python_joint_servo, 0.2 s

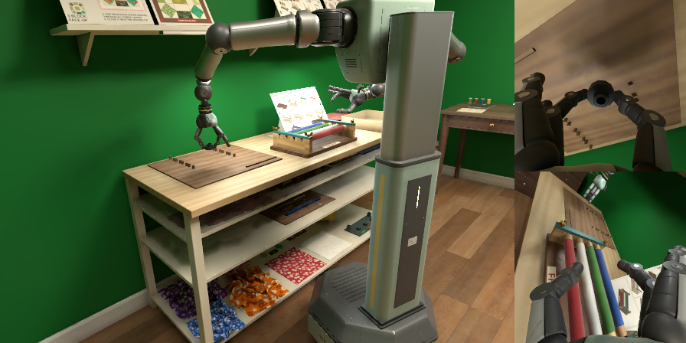R joints 35 71 -69 110 -11 30 90, 474 -146 225, 27 92 -27, 70 0 71, 51, tips 0 -35 145, 23 99 133, 0 34 146, -23 102 129. L joints 90 67 -117 77 -63 7 -2, 494 543 118, 0 -1 -100, 24 97 -1, 34, tips 0 28 145, 23 -85 142, 0 -24 146, -23 -83 143. Torso joints 851. Base. Camera -905 958 503, 85 -39 -34, -43 -90 -5
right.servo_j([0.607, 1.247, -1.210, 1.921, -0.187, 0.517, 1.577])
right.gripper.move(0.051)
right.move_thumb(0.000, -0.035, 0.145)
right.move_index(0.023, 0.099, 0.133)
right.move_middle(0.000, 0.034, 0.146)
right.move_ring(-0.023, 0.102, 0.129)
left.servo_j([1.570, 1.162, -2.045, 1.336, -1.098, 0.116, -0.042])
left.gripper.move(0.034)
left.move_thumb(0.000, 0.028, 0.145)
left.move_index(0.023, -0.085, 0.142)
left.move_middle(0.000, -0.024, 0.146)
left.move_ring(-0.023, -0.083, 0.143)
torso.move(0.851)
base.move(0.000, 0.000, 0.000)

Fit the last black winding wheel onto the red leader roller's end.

right.servo_j([0.611, 1.247, -1.217, 1.920, -0.184, 0.517, 1.577])
right.gripper.move(0.052)
right.move_index(0.023, 0.103, 0.128)
right.move_middle(0.000, 0.035, 0.146)
left.servo_j([1.618, 1.151, -2.024, 1.510, -1.157, 0.058, 0.150])
left.gripper.move(0.019)
left.move_thumb(0.000, 0.015, 0.142)
left.move_index(0.023, -0.079, 0.145)
left.move_middle(0.000, -0.006, 0.140)
left.move_ring(-0.023, -0.080, 0.144)
torso.move(0.852)
